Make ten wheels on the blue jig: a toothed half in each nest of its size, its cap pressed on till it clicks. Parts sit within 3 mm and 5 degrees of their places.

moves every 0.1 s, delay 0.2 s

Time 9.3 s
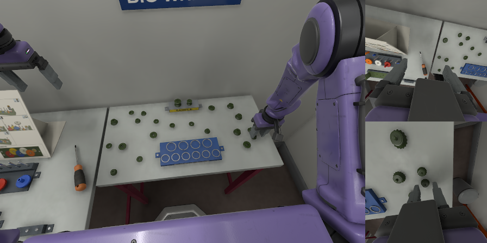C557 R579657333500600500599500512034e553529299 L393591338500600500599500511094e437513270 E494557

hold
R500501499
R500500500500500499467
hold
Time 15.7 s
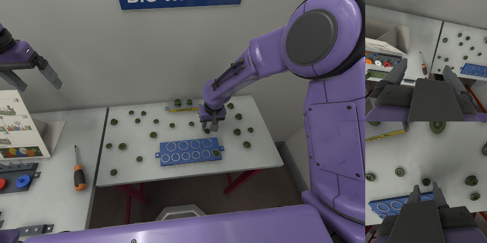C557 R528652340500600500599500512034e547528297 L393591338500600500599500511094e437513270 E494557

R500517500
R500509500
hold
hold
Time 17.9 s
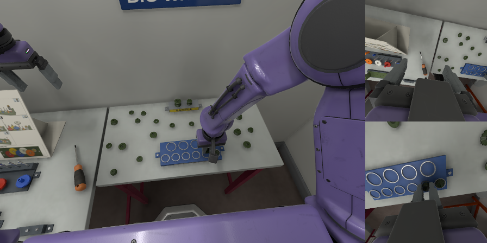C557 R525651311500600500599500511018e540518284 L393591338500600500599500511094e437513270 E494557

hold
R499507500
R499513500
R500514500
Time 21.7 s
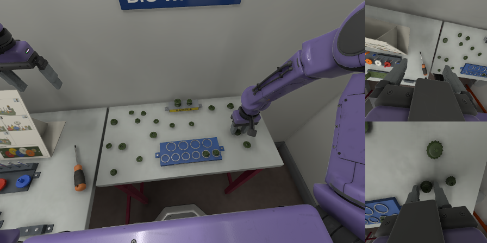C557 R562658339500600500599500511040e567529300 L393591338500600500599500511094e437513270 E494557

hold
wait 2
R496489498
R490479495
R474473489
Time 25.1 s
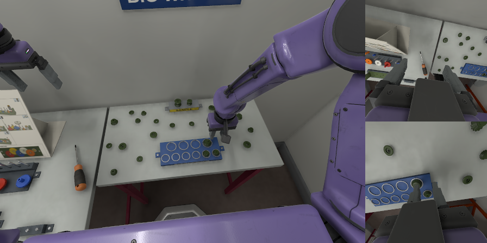C557 R539645328500600500599500511033e554518288 L393591338500600500599500511094e437513270 E494557

R562501521
R562501521
R562506520
R559511520
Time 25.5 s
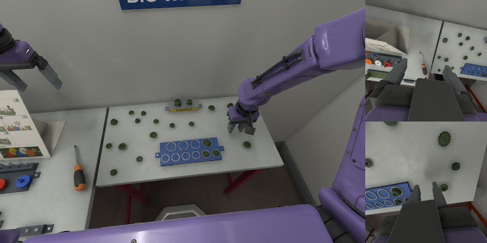C557 R561645336499600500599501512033e567519291 L393591338500600500599500511094e437513270 E494557

R548517516
R535519512501500499500
R520515506
R509509503
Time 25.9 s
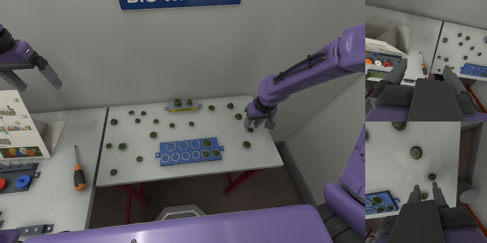C557 R576651341500600500599501511033e577525294 L393591338500600500599500511094e437513270 E494557

R503503501
hold
hold
hold
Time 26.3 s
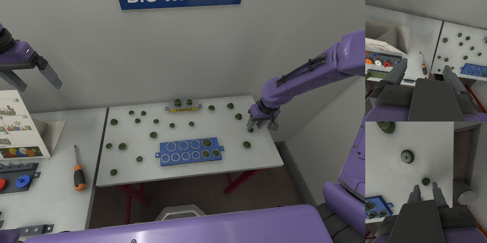C557 R578652341500600500599500511033e578527295 L393591338500600500599500511094e437513270 E494557

R499510501
R499519501
R499522501
R500517501
R500509500
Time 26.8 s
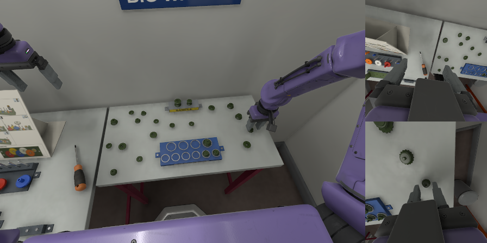C557 R578656341500600500599500511033e578530298 L393591338500600500599500511094e437513270 E494557

hold
hold
R500500500500500500467
hold
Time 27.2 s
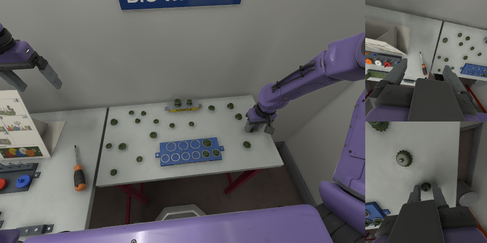C557 R578659341500600500599500511033e578531299 L393591338500600500599500511094e437513270 E494557

hold
hold
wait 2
Re508501499
Re517503497
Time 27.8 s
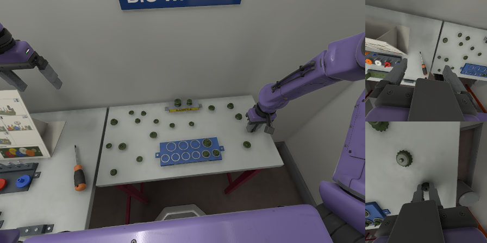C557 R578659341500600500599500511018e578531299 L393591338500600500599500511094e437513270 E494557

Re526505495
Re530507493
Re532509492
Re534511491
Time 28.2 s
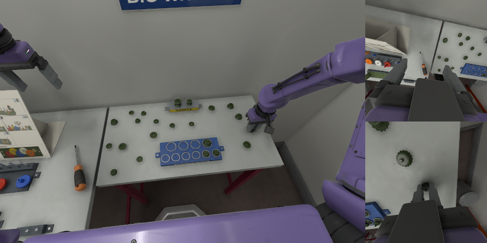C557 R578659341500600500599500511018e584532298 L393591338500600500599500511094e437513270 E494557

R498492500e529505488
R497479499e520494484
R487466494
R473459486
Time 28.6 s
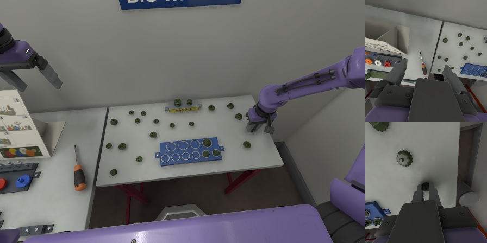C557 R577657341500600500599500511018e593534294 L393591338500600500599500511094e437513269 E494557

R457465478
R446477473
R440490469
R437498468e459484502
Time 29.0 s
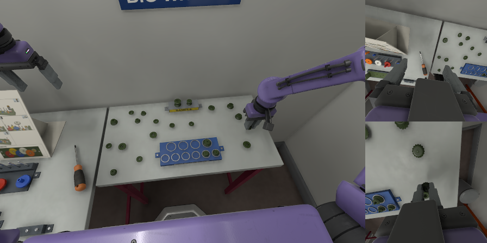C557 R567645336500600501599499511018e588524289 L393591338500600500599500511094e437513270 E494557

R436500468
R435501467
R435501467
R435501467
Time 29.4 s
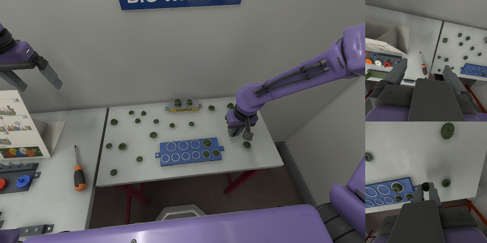C557 R547645326501600501599499511018e574519289 L393591338500600500599500511094e437513270 E494557

R435504468
R436508468
R444514472e454508502
R456519478e463513506
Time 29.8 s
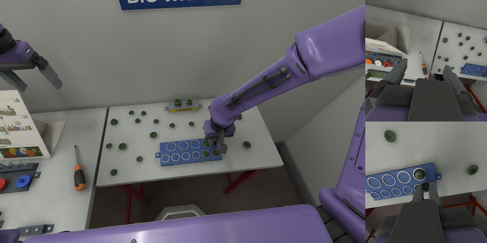C557 R526646316501600500599499511018e556517288 L393591338500600500599500511094e437513270 E494557

R471518486
R485512493
hold
hold
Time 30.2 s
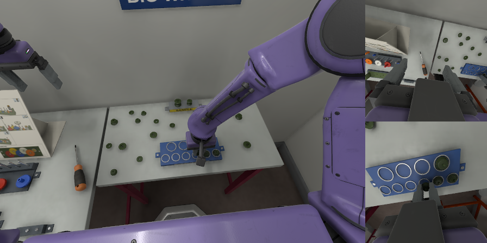C557 R515651309501600500599499511018e546521289 L393591338500600500599500511094e437513270 E494557

hold
hold
R500507501
R500513501
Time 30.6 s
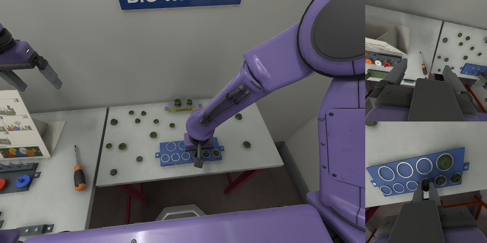C557 R514651309500600500599500511018e545521290 L393591338500600500599500511094e437513270 E494557

R500514500
R500510500500500500510
hold
hold
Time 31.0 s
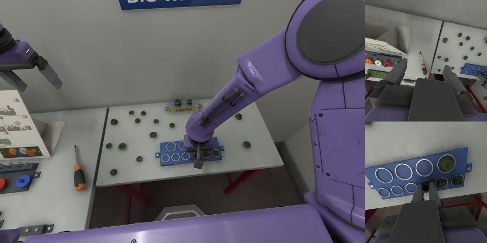C557 R514655309500600500599500511019e543523291 L393591338500600500599500511094e437513270 E494557

hold
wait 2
R501487500
R504476503
R517473516
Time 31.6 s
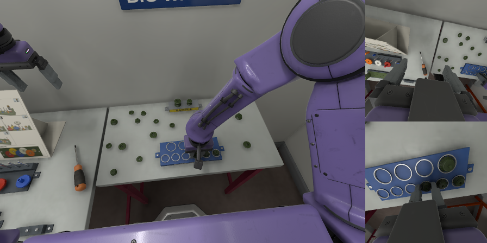C557 R514655310500600500599500511028e543523291 L393591338500600500599500511094e437513270 E494557

R532480529500499500512
R545490542
R551496547
R553499548
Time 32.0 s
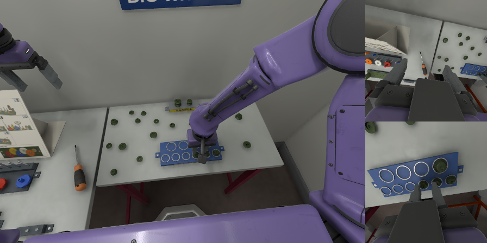C557 R520648315500600500599500512040e555520291 L393591338500600500599500511094e437513270 E494557

R553500548e548515512
R553500548e547517511
R553500548
R553500548
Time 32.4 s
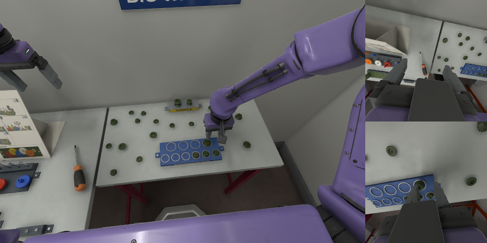C557 R536647330500600500599500512040e571524295 L393591338500600500599500511094e437513270 E494557

R553501548
R553503548
R551507546
R543511539
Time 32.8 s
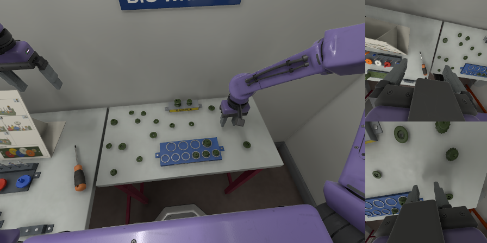C557 R553648346500600500599500512040e582531298 L393591338500600500599500511094e437513270 E494557

R533514530
R519512518
hold
hold
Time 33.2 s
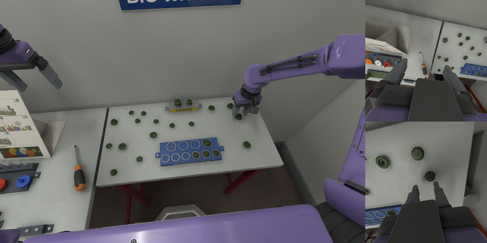C557 R566651358500600500599500512040e588539301 L393591338500600500599500511094e437513270 E494557

hold
hold
hold
R500509501e502507503
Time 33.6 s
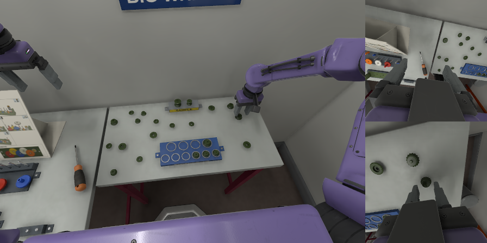C557 R568652359500600500599500512040e588540302 L393591338500600500599500511094e437513270 E494557

R499517501
R499520501
R499516500
R500509500
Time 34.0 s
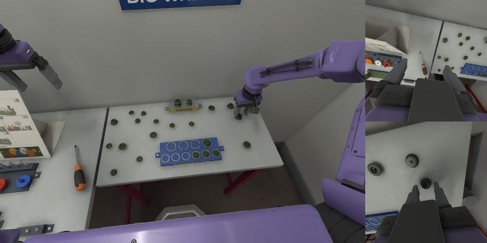C557 R567656360500600500599500512040e588543303 L393591338500600500599500511094e437513270 E494557

hold
hold
R500500500500501500460
hold
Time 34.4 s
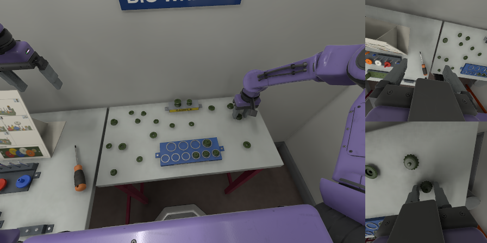C557 R567658360500600500599500512040e587544304 L393591338500600500599500511094e437513270 E494557

hold
hold
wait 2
R499487499
R496474497
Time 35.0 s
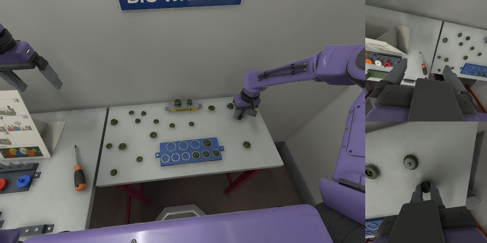C557 R567658360500600500599500511023e587544304 L393591338500600500599500511094e437513270 E494557

R487459491
R476455482
R462464473
R453477466e480472487
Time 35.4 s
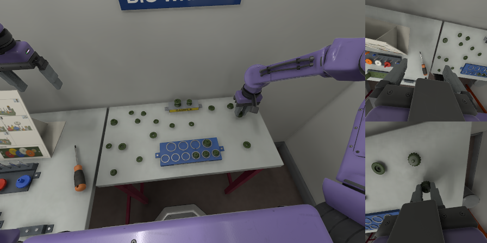C557 R564649358500600501599500511023e587537300 L393591338500600500599500511094e437513270 E494557

R446491462e474478492
R444497461
R443499460
R443500460
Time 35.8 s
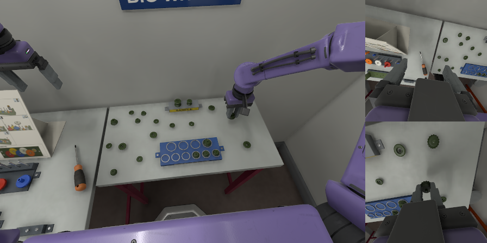C557 R549643346501600500599499511023e579528296 L393591338500600500599500511094e437513270 E494557

R443500459
R443503459
R445508460e458494496
R448515462
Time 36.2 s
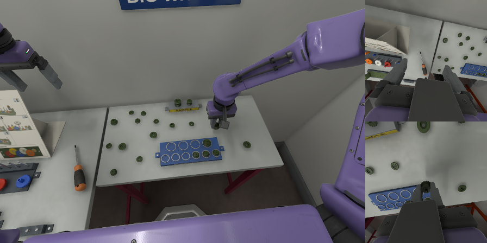C557 R528643332501600500599499511023e566523294 L393591338500600500599500511094e437513270 E494557

R458521470
R470524478
R483518488
hold
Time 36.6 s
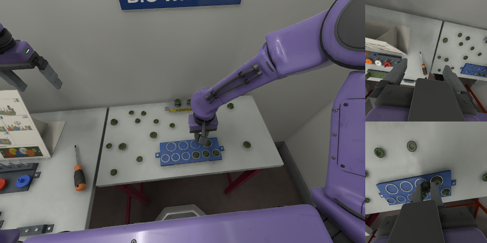C557 R516648323501600500599499511023e552524294 L393591338500600500599500511094e437513270 E494557

hold
hold
R500500500
hold
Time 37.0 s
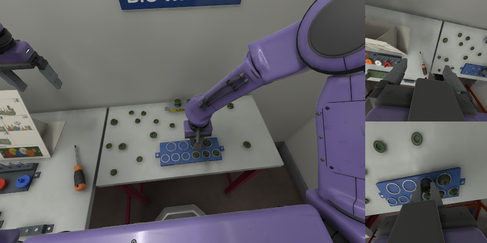C557 R514651322500600500599500511023e549525295 L393591338500600500599500511094e437513270 E494557

R500504501
R500511501
R500514501
R500512500
R500507500500499500510
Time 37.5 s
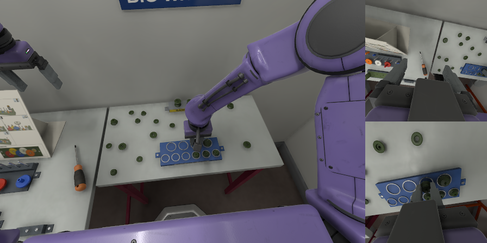C557 R514653322500600500599500511023e548526296 L393591338500600500599500511094e437513270 E494557

hold
hold
R500501500500500500500
R500501500
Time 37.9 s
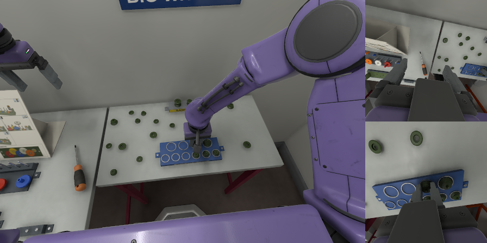C557 R514655322500600500599500512023e548527297 L393591338500600500599500511094e437513270 E494557

hold
hold
hold
hold
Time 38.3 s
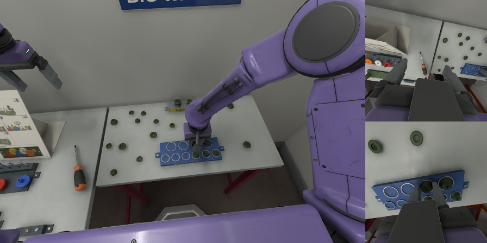C557 R514655322500600500599500512033e548527296 L393591338500600500599500511094e437513270 E494557

R500487500
R503475503
R514469516
R527474531500500500506
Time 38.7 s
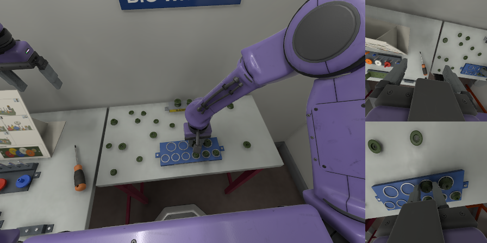C557 R514654322500600500599500512033e549526295 L393591338500600500599500511094e437513270 E494557

R539484544e543504508
R545493551500500500500e543512513
R547498553e541517514
R547500554
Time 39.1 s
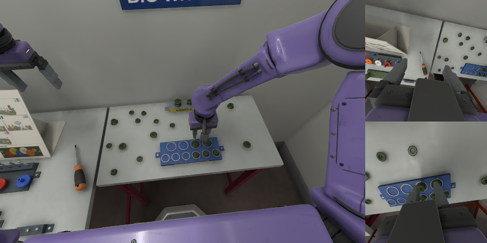C557 R522645332500600500599500512039e561525297 L393591338500600500599500511094e437513270 E494557

R547500553
R547500553501500500500
R547500553
R547501554
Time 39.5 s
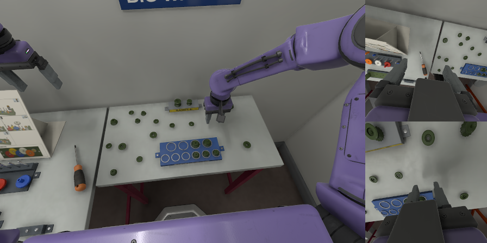C557 R537645349500600500599500512039e572532301 L393591338500600500599500511094e437513270 E494557

R547506553
R544511551
R537517541
R527520530
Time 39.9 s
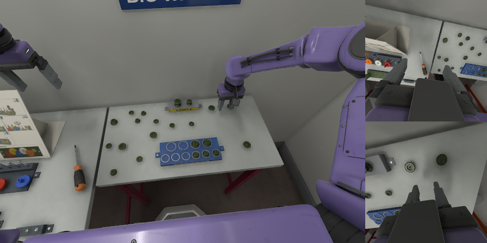C557 R553647368499600500599501512039e579541305 L393591338500600500599500511094e437513270 E494557

R515516517
R506509508
hold
hold
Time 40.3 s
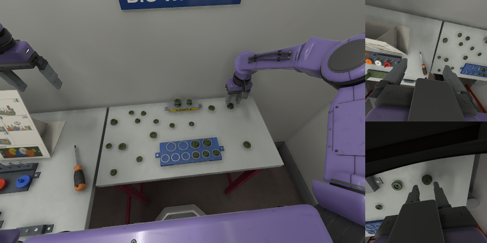C557 R560652375500600500599500512039e580550308 L393591337500600500599500511094e437513269 E494557

hold
hold
R499509501e501507502
R499517501e500512504
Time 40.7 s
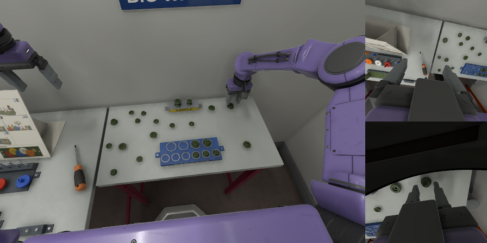C557 R560652376500600501599500512039e580550309 L393591338500600500599500511094e437513270 E494557

R499521501e499515505
R500517501
R500509500501500500500
R500504500
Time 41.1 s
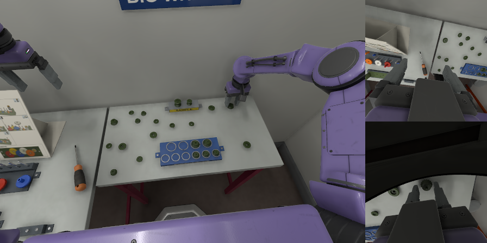C557 R560657376500600501599500512039e579554310 L393591338500600500599500511094e437513270 E494557

hold
R500500500500500500461
hold
hold
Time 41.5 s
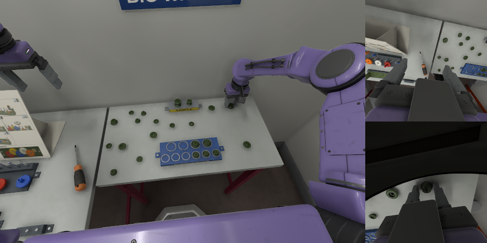C557 R560658376500600502599500512031e579554310 L393591338500600500599500511094e437513270 E494557

hold
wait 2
R499487498
R495474495
R485461486
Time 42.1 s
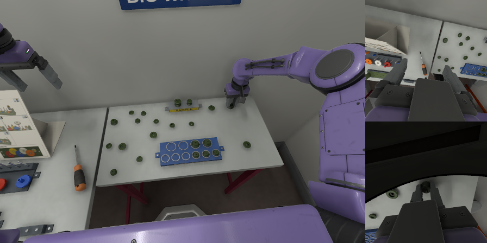C557 R560658376500600501599500512023e579554310 L393591338500600500599500511094e437513270 E494557

R474459475
R462469464
R455482457e485466486
R450494453e480471488
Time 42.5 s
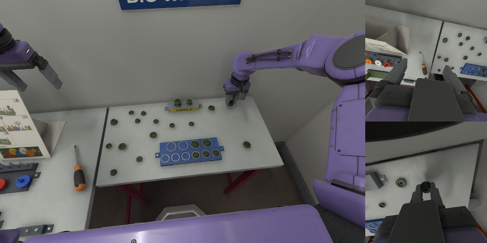C557 R553646370500600502599500512023e579542306 L393591338500600500599500511094e437513270 E494557

R449499452e476475490
R448500451e472477490
R449500451e469479490
R448500450e467481489
